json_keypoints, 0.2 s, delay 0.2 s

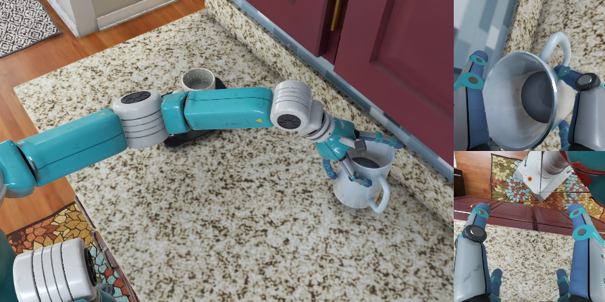R 287 54 213, 0 0 -100, 0 100 0, 126, tips 0 -73 123, 72 0 123, 0 72 123, -72 0 123. L 726 430 141, 73 -4 -68, -6 -100 0, 88, tips 0 51 123, 75 0 122, 0 -50 123, -76 0 121. Camera 471 -151 898, -2 62 -78, 100 2 -1
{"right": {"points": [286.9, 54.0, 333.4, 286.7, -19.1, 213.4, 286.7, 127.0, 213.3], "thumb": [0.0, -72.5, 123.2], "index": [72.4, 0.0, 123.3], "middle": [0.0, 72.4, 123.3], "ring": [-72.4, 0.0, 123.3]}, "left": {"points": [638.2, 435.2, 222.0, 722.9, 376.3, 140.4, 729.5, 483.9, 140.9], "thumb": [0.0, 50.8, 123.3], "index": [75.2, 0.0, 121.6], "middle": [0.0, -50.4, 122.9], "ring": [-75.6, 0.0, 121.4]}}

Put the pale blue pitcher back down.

{"right": {"points": [286.1, 53.7, 333.6, 286.0, -19.4, 213.6, 286.0, 126.7, 213.6]}, "left": {"points": [669.9, 417.1, 206.8, 752.9, 361.2, 125.7, 763.4, 453.9, 126.3], "thumb": [0.0, 21.3, 117.1], "index": [74.9, 0.0, 121.7], "middle": [0.0, -4.6, 108.3], "ring": [-74.9, 0.0, 121.7]}}
